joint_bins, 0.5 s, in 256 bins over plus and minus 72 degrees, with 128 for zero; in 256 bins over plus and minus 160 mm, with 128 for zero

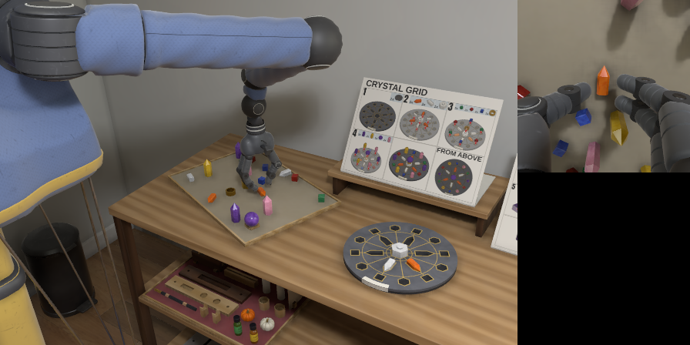R joints 80 26 -112 93 -65 -10 1, 725 -104 58, -1 -2 -100, -91 41 0, 31, tips 0 -28 176, 15 26 178, -15 26 178. Torso joints 905. Base. Camera -411 -1238 981, 62 62 -48, 68 -73 -7

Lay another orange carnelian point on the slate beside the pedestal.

127 128 128 127 129 128 128 54 128 128 128 128 128 128 128 128 128 128 128 128 128
